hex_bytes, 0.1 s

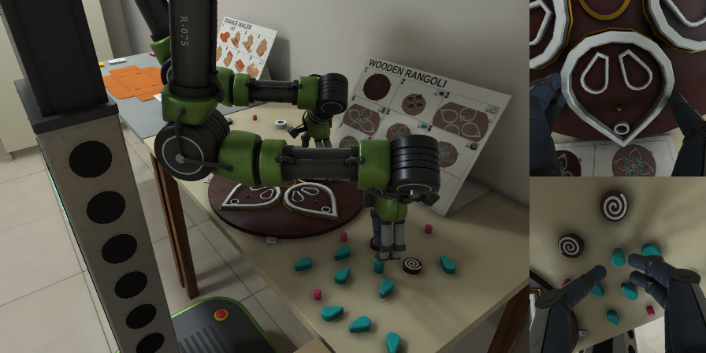R 203 533 577, 0 100 0, 6 0 -100, 25, tips 0 -22 145, 12 20 146, -12 21 147. L 116 559 949, 0 100 1, -37 -1 93, 119, tips 0 68 145, 12 -69 147, -12 -67 147. Base. Camera 598, -2 53 85, 100 5 0

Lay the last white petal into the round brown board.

800800800800800800CC88008008008008008008008008007FF7FF80880C7F28002CE800800800800800800800800800800800800
